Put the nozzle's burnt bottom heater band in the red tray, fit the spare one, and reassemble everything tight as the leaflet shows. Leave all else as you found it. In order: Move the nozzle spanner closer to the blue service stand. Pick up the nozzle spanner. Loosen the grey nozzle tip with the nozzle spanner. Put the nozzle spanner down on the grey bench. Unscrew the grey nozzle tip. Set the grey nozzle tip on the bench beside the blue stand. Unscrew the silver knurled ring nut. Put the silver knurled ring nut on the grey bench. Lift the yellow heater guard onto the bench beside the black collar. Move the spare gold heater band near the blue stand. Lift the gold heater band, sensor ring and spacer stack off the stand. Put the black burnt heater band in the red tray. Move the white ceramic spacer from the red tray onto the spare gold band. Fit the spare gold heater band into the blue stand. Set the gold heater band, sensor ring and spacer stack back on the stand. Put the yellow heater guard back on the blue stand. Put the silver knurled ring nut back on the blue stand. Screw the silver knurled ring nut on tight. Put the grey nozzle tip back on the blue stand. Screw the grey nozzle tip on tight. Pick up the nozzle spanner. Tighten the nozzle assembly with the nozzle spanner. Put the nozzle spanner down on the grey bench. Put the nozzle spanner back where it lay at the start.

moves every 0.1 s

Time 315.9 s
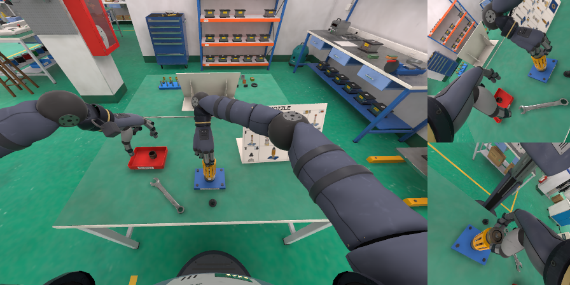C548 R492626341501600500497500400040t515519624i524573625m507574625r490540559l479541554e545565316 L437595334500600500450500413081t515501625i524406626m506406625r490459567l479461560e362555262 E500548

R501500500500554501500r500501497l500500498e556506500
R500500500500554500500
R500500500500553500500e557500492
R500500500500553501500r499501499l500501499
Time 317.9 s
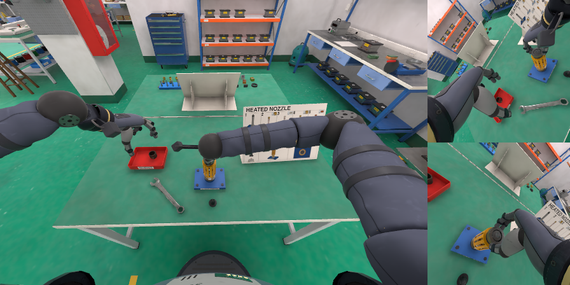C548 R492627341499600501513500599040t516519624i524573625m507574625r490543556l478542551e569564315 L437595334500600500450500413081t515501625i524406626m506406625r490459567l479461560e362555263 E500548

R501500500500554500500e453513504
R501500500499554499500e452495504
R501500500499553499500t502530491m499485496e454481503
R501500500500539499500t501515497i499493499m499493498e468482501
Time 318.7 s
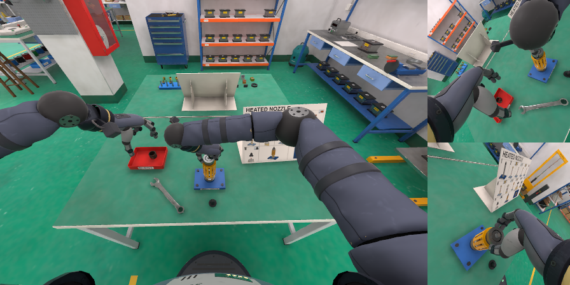C548 R492627341500600501588499547045t516516625i524576625m507576625r490543556l478542551e545562316 L437595334500600500450500413081t515501625i524406626m506406625r490459567l479461560e362555262 E500548

R500500500t500494500i500505500m500506500r500499502l500499502
Rt499495500m500503500r500499503l501497503
Rt499498500r500498507l501498505
Rr500499506l500499503
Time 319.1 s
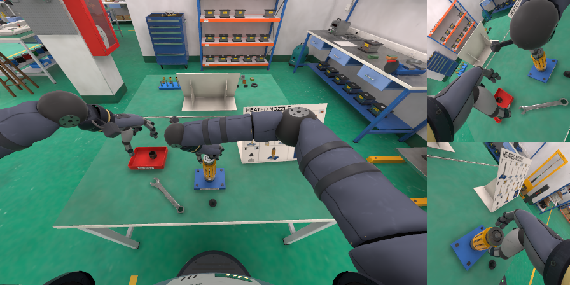C548 R492627341500600501588499547055t515511625i524580625m507581625r490541559l479539554e546562316 L437595334500600500450500413081t515501625i524406626m506406625r490459567l479461560e362555262 E500548

Rl500500502
Rt500501500r500500502l500500502
Ri499500500r500500502l501499502
Rr500500502l501500502
Rr500500502l501500502
hold
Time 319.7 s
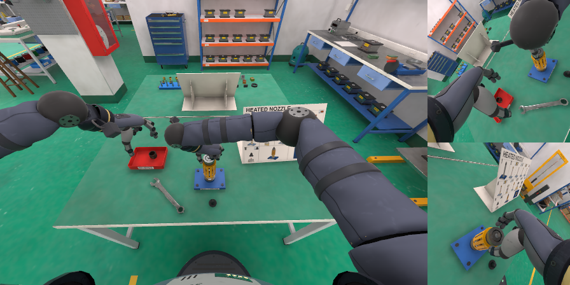C548 R492627341500600501588499547054t515512625i523580625m507581625r490540565l479539559e546562316 L437595334500600500450500413081t515501625i524406626m506406625r490459567l479461560e362555262 E500548

R500500500500486500500l500500501
R500500500500465500500e521484502
R501499500500451500500
R502499499500447500500
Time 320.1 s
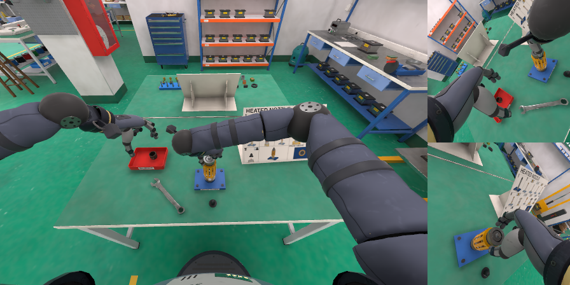C548 R492628342500600501561499580054t515512625i523580625m507581625r490540566l479539560e554558317 L437597334500600500450500413081t515501625i524406626m506406625r490459567l479461560e363555262 E500548

R501500499500447501500e542483497 Le499501500
R500500500500447501500
R500500500500447500500e543484492
R501499500500447500500 Le500503500
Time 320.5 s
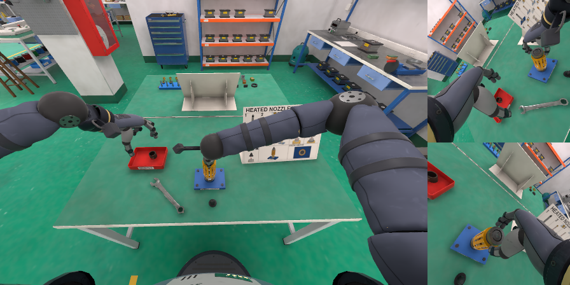C548 R492628341500600500487500599054t515512625i523580625m507581625r490540566l479539560e571551315 L437596334500600500450500413081t515501625i524406626m506406625r490459567l479461560e362554262 E500548

R501499500500449501500
R501500500499451501500e525483490
R500499501499457501500
R499498502500468501500e498475497
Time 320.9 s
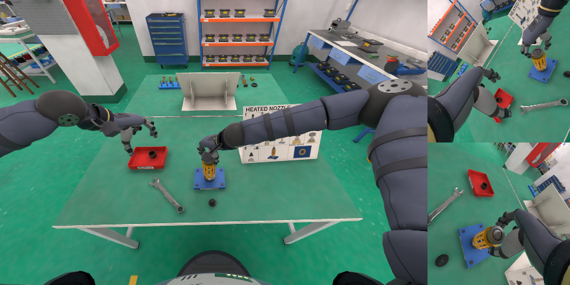C548 R492626341501600500425501566054t515512625i523580625m507581625r490540566l479539560e581542311 L437595334500600500450500413081t515501625i524406626m506406625r490459567l479461560e362554263 E500548

R499499501500477501500e490474499
R500499501500480501500
R500499501500481500500e497495500
R500499502500481500500e510521501
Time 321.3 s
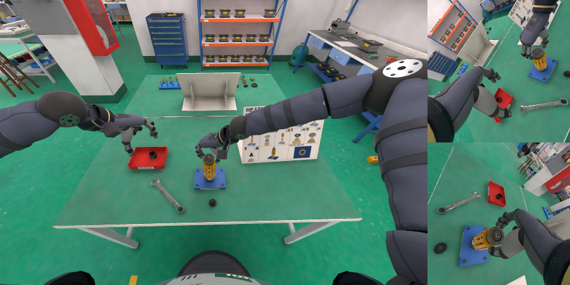C548 R492626342500600500408500539054t515512625i523580625m507581625r490540566l479539560e578535311 L437595334500600500450500413081t515501625i524406626m506406625r490459567l479461560e363555263 E500548

R501501500500477500500e521545500
R501501500500473500500e519556499
R501500500500470500500e508556499
R500500500500466500500e496549500
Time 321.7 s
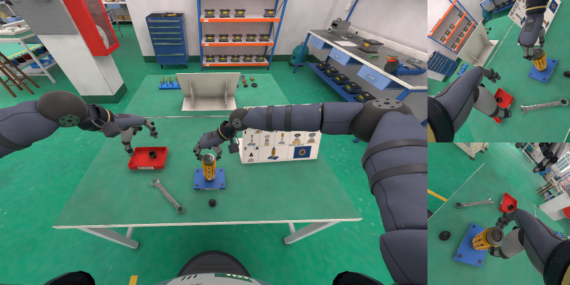C548 R491627341500600500400500503053t515512625i523580625m507581625r490540566l479539560e584556311 L437595334500600500450500413081t515501625i524406626m506406625r490459567l479461560e362555262 E500548

R500500500500458500500
R500500500500450500500
R499500500500446500500
R499501500500446500500e446503511
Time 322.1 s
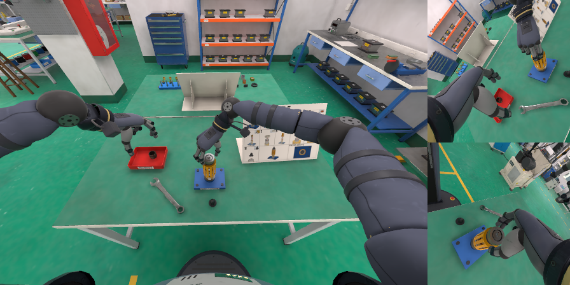C548 R492626341500600500421499439053t515512625i523580625m507581625r490540566l479539560e571567314 L437595334500600500450500413081t515501625i524406626m506406625r490459567l479461560e362554262 E500548

R499500500500446500500
R500499500501446499500
R500500500501447499500e443491502
R500500501501447498500
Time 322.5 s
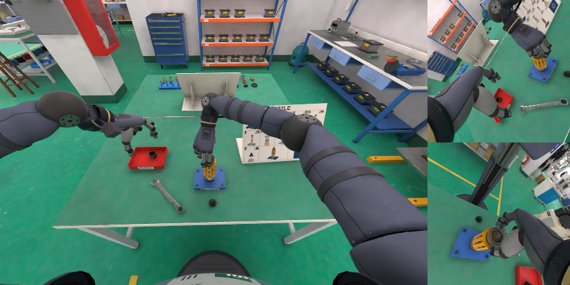C548 R492627341499600499487499401053t515512625i523580625m507581625r490540566l479539560e548566316 L437595334500600500450500413081t515501625i524406626m506406625r490459567l479461560e362555263 E500548

R500499501501446498500
R500499501501454499500
R501499501502474499500
hold
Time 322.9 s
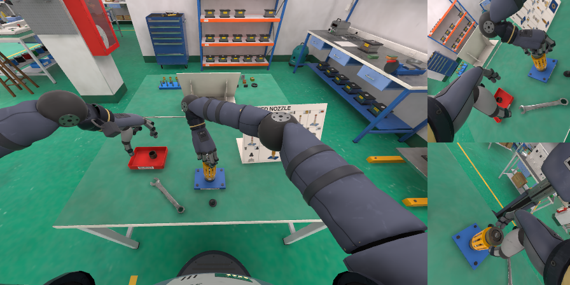C548 R492627341499600499546499411053t515512625i523580625m507581625r490540566l479539560e536564315 L437595334500600500450500413081t515501625i524406626m506406625r490459567l479461560e363555263 E500548

hold
Rt500507500i500493500m499493500
Rt500505500i500495500m499495500
Rt500511499i500495500m500495499r500500499l500500499
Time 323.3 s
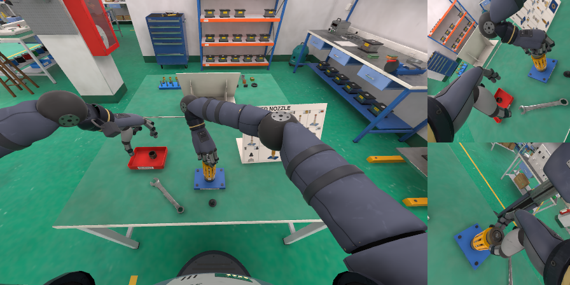C548 R492627341500600500547500412045t515516625i523576625m506576625r490540566l479539560e535564315 L437595334500600500450500413081t515501625i524406626m506406625r490459567l479461560e362555262 E500548

Rt500499500i500496500m500496500r500499500l500501500
Rt500499500i500499500m501500500
Rt500511498i500495499m500495499r500500499l501500499
Rt501525494i499490498m500490497r500500497l501500497
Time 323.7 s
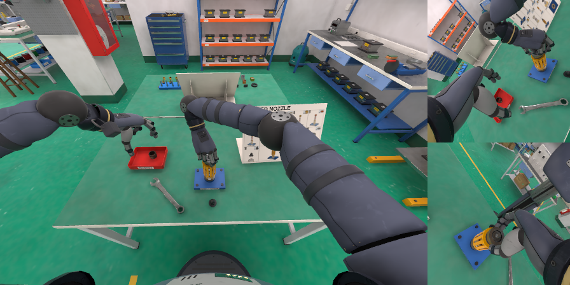C548 R492627341500600500547500412043t515517625i524574625m507575625r490540566l479539559e535564315 L437595334500600500450500413081t515501625i524406626m506406625r490459567l479461560e362555263 E500548

Rt502533490i499486497m499486495
R500500500500508500500t502531491r500500497l501500497
R500500499500528500500t502531491i498484497m499484495r500500497e515502502
R500500499500545500500r500500497l500500498
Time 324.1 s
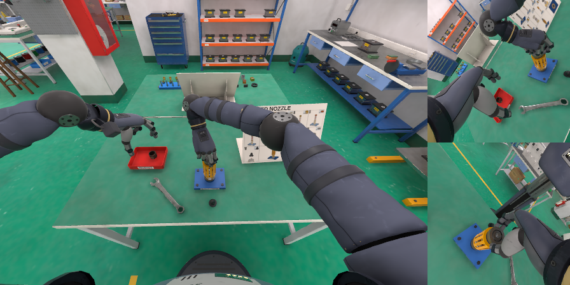C548 R492627342501600500531500405040t515519624i524573625m506574625r490539562l479539556e538564315 L437595334500600500450500413081t515501625i524406626m506406625r490459567l479461560e362555262 E500548

R500500499500552500500t503531491r500500497l500500498e541507504
R500500500500553501500
R500500500500554501500r500501498l500501498e556503500
R500500500500554501500
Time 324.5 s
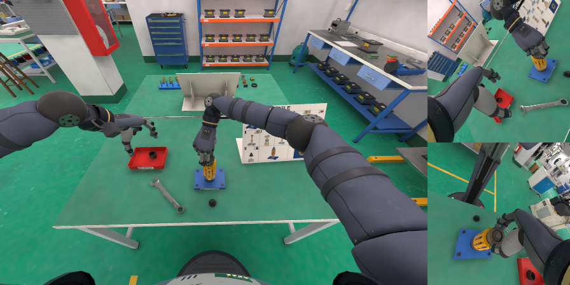C548 R492627341501600500455500411040t515519624i523573625m506574625r490540559l479540553e557567316 L437595334500600500450500413081t515501625i524406626m506406625r490459567l479461560e362555262 E500548

R500500500500554500500
R500500501500553500500r500501498l500501499e552497489
R500500501500552501500
R500500501501549501500e537481490
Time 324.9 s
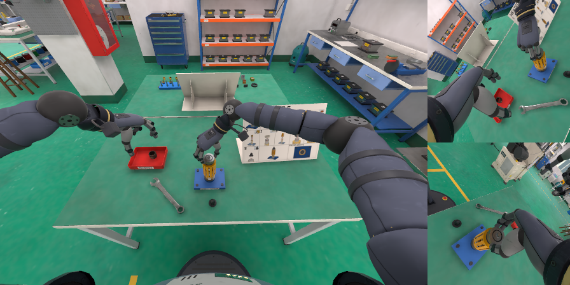C548 R491627341500600499405500468040t516519624i523573625m506574625r490541557l478541552e579565312 L437595334500600500450500413081t515501625i524406626m506406625r490459567l479461560e362555263 E500548

R501500501501541500500r499502499l500501499e523473494
R501500501500535500500
R501500501500532500500e505470499 Le499499500
R501500501500531500500
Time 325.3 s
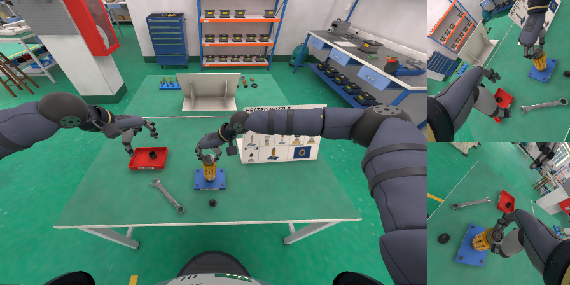C548 R492627341500600500402500522040t516519624i523573625m506574625r490542556l478542551e586554310 L437596334500600500450500413081t515501625i524406626m506406625r490459567l479461560e362554263 E500548

R501500500500529500500e503493499
R501500500500529500500
R501500501500531500500
R501500501500536499500
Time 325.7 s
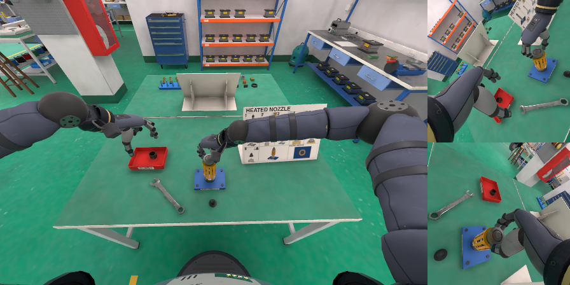C548 R491627341499600500420500561039t515520624i523573625m506574625r490543556l478542551e586554310 L437596334500600500450500413081t515501625i524406626m506406625r490459567l479461560e362554262 E500548

R501500501500542499500
R501500501500548499500e478517508
R501500501500552500500
R501500500501553500500e459514511
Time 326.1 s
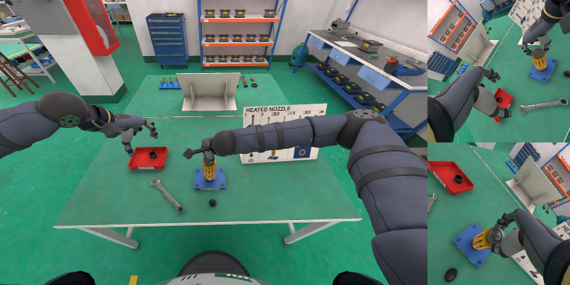C548 R492627341499600500476500597040t516519624i524573626m506574625r490543556l478542551e578562313 L437596334500600500450500413081t515501625i524406626m506406625r490459567l479461560e362554262 E500548

R501500500500553499500
R501500500500554499500e452513507
R501500500500554499500e453511504
R501500500499553499500e454497503
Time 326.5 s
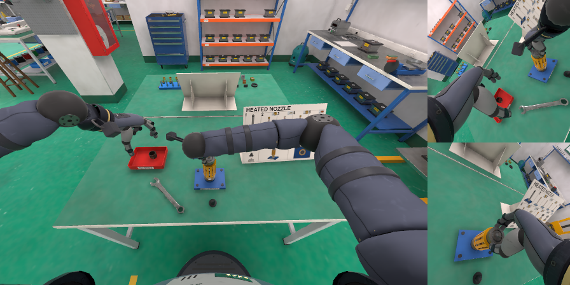C548 R491627341499600501552500586039t516519624i523573626m506574625r490543556l478542551e559567316 L437595334500600500450500413081t515501625i524406626m506406625r490459567l479461560e362554262 E500548

R502500499499552499500t501529492i499486497m500486496e454480503
R501500499500538499500t500513498i499494499m500494499e469481501
R501499499500517499500t500499500i500501500m500501500
Rt501498500i500502500m500501500
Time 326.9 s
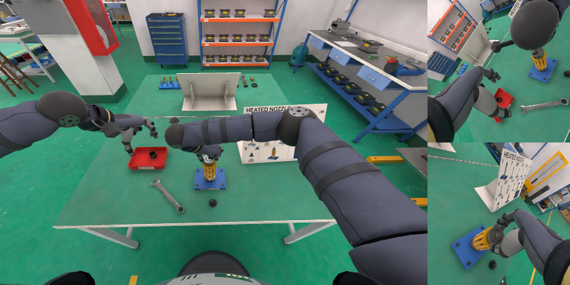C548 R492627341501600500588499547042t515518625i524574626m506575626r490543556l478542551e546562316 L437596334500600500450500413081t515501625i524406626m506406625r490459567l479461560e363554262 E500548

Rt501498500i500503500m500502500
Rt500497500i500504500m500504500
Rt499494500i500505500m500506500r500498502l500499501
Rt498496500m500504500r500498506l501498505
